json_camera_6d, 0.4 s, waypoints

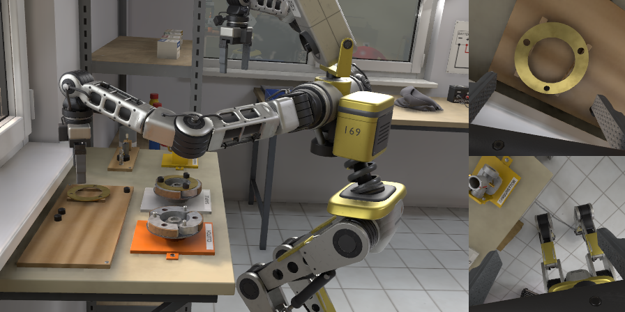R 0 -270 1544, -7 95 31, 54 -22 81, 110. L -374 33 1224, -7 95 31, 34 32 -88, 110. Base. Camera 502, 7 -95 -31
{"right": {"position": [0.000, -0.270, 1.544], "rotation": [-0.837, -0.220, 0.501, 0.543, -0.223, 0.810], "gripper": 0.110}, "left": {"position": [-0.374, 0.033, 1.224], "rotation": [0.937, -0.046, 0.346, 0.342, 0.317, -0.885], "gripper": 0.110}, "base": [0.000, 0.000, 0.000]}

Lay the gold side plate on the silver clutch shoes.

{"right": {"position": [0.000, -0.270, 1.544], "rotation": [-0.837, -0.220, 0.501, 0.543, -0.223, 0.810], "gripper": 0.110}, "left": {"position": [-0.357, 0.081, 1.246], "rotation": [0.937, -0.047, 0.346, 0.343, 0.315, -0.885], "gripper": 0.110}, "base": [0.000, 0.000, 0.000]}
